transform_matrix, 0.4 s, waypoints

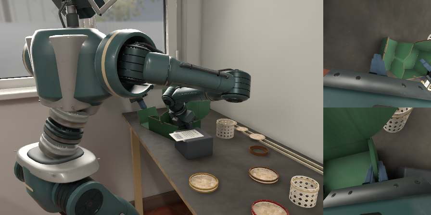R 455 -148 38, 52 -10 -85, -19 -98 0, 9. L 511 169 58, 18 -43 -88, -16 -90 41, 0. Base. Camera -416 -701 454, 74 61 -29, 63 -78 -2
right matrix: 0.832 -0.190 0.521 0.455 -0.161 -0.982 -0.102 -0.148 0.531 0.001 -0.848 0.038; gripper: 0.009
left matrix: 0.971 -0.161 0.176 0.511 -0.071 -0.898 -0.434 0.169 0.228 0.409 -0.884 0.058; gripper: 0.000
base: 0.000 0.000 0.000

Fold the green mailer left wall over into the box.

right matrix: 0.833 -0.186 0.522 0.455 -0.160 -0.982 -0.096 -0.147 0.530 -0.004 -0.848 0.033; gripper: 0.007
left matrix: 0.968 -0.153 0.200 0.509 -0.021 -0.841 -0.540 0.155 0.251 0.518 -0.818 0.055; gripper: 0.013
